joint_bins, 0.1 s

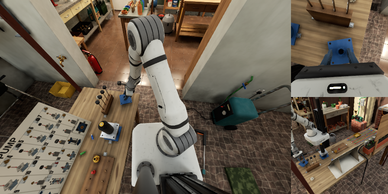R joints -27 40 122 75 26 40, 435 298 85, -5 45 -89, 99 11 0, 48. Torso joints 532. Base. Camera -8 146 788, 52 -3 -85, -5 -100 0

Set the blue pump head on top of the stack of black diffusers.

129 130 126 124 129 128 111 128 128 128 128
